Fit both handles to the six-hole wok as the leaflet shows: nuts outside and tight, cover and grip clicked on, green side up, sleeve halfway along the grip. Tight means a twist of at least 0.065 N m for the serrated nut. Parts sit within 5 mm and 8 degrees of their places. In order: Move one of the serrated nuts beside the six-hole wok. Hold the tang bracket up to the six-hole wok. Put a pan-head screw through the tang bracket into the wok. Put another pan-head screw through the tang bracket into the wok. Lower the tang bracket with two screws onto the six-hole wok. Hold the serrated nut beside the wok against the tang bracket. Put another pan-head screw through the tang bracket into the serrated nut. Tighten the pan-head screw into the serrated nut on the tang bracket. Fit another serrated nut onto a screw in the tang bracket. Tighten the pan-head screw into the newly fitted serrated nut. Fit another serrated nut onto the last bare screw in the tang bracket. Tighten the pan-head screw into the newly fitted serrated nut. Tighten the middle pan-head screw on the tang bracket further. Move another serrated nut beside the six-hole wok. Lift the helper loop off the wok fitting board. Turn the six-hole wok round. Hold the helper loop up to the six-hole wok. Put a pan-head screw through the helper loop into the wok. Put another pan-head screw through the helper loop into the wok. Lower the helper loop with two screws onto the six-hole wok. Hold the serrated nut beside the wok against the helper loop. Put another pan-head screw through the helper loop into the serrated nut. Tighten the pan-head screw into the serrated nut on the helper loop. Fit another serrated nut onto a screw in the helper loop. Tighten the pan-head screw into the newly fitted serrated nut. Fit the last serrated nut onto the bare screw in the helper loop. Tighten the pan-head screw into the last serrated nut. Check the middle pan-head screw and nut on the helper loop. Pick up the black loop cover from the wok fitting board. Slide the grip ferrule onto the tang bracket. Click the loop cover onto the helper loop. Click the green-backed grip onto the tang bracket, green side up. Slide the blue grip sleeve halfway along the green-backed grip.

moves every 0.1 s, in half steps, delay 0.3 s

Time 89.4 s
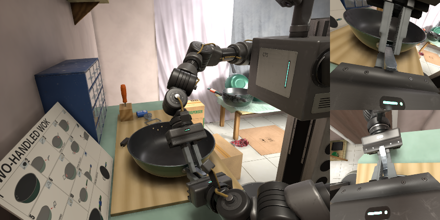C521 R519593370526575439407501462013e532526470 L515602380464524590593500537007e598548310

hold
hold
hold
hold
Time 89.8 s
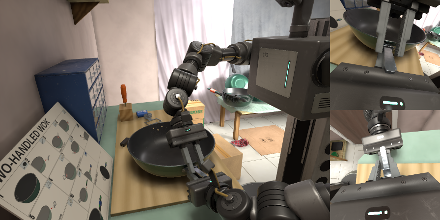C521 R519593370525574438407500462024e532526471 L515602380464524590593500537007e598549310

hold
L499500503
hold
hold
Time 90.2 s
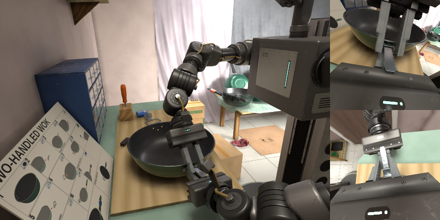C521 R519593370525574438407500462024e532526471 L515602380464524590593500537007e598549310

hold
R490476522
R482452542
R473438561
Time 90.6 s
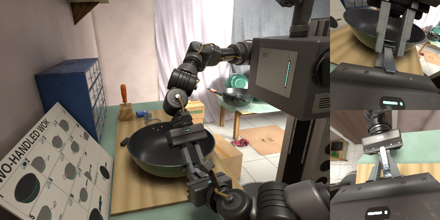C521 R519593370525574438407500462024e532526471 L515602380464524590593500537007e598549310

R472442568
R467442577
R468448583504500498494
R478470590514508496500
